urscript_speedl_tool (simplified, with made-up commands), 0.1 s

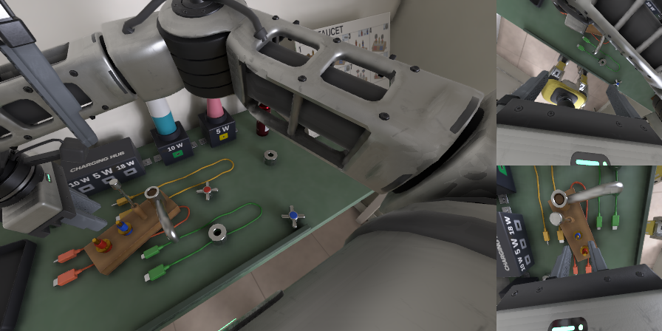R -275 334 163, 16 98 12, 63 -1 -77, 33. L -172 104 78, 0 100 0, 64 0 77, 110. Base. Head -30 50. Camera 463, 0 77 64, 100 0 0

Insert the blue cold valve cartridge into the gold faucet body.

right: speedl(in_tool([0.000, -0.005, 0.005, 0.00, 0.00, 0.00]), a=5)
right: rq_move(179)
left: speedl(in_tool([0.000, 0.000, 0.000, 0.00, 0.00, 0.00]), a=5)
left: rq_move(0)
set_base([0.000, 0.000, 0.00])
set_head([0.00, 0.00])
